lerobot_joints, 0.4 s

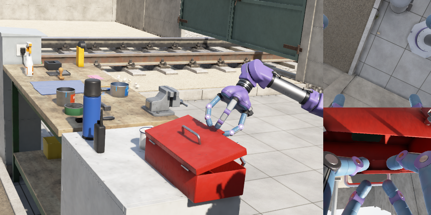R joints 24 58 87 115 -96 -52, 660 -495 186, 51 46 -73, -1 85 53, 40, tips 0 -32 178, 35 0 177, 0 27 177, -28 0 177. L joints 39 126 131 -79 103 -85, 344 361 446, 29 -3 -96, 7 -100 5, 195, tips 0 110 179, 110 0 179, 0 -110 179, -110 0 179. Camera 900 1216 733, -2 -96 -27, -100 0 7
{"right_j1.pos": 23.7, "right_j2.pos": 57.6, "right_j3.pos": 87.1, "right_j4.pos": 115.0, "right_j5.pos": -95.6, "right_j6.pos": -52.3, "right_grip.pos": 20, "right_thumb_x.pos": 0.0, "right_thumb_y.pos": -32.0, "right_thumb_z.pos": 178.3, "right_index_x.pos": 34.9, "right_index_y.pos": 0.4, "right_index_z.pos": 177.4, "right_middle_x.pos": -0.4, "right_middle_y.pos": 27.2, "right_middle_z.pos": 177.1, "right_ring_x.pos": -28.5, "right_ring_y.pos": 0.4, "right_ring_z.pos": 177.0, "left_j1.pos": 38.5, "left_j2.pos": 125.6, "left_j3.pos": 130.7, "left_j4.pos": -79.5, "left_j5.pos": 102.6, "left_j6.pos": -85.5, "left_grip.pos": 100, "left_thumb_x.pos": 0.0, "left_thumb_y.pos": 109.8, "left_thumb_z.pos": 178.8, "left_index_x.pos": 109.9, "left_index_y.pos": 0.0, "left_index_z.pos": 178.8, "left_middle_x.pos": 0.0, "left_middle_y.pos": -109.9, "left_middle_z.pos": 178.8, "left_ring_x.pos": -109.9, "left_ring_y.pos": 0.0, "left_ring_z.pos": 178.8}

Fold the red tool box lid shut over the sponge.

{"right_j1.pos": 16.7, "right_j2.pos": 59.0, "right_j3.pos": 80.4, "right_j4.pos": 126.0, "right_j5.pos": -88.2, "right_j6.pos": -77.4, "right_grip.pos": 12, "right_thumb_x.pos": 0.0, "right_thumb_y.pos": -23.9, "right_thumb_z.pos": 176.0, "right_index_x.pos": 25.5, "right_index_y.pos": 0.3, "right_index_z.pos": 174.8, "right_middle_x.pos": -0.4, "right_middle_y.pos": 20.7, "right_middle_z.pos": 174.0, "right_ring_x.pos": -22.2, "right_ring_y.pos": 0.4, "right_ring_z.pos": 174.5, "left_j1.pos": 38.5, "left_j2.pos": 125.9, "left_j3.pos": 130.8, "left_j4.pos": -79.4, "left_j5.pos": 102.4, "left_j6.pos": -85.5, "left_grip.pos": 100, "left_thumb_x.pos": 0.0, "left_thumb_y.pos": 109.8, "left_thumb_z.pos": 178.8, "left_index_x.pos": 109.9, "left_index_y.pos": 0.0, "left_index_z.pos": 178.8, "left_middle_x.pos": 0.0, "left_middle_y.pos": -109.9, "left_middle_z.pos": 178.8, "left_ring_x.pos": -109.9, "left_ring_y.pos": 0.0, "left_ring_z.pos": 178.8}
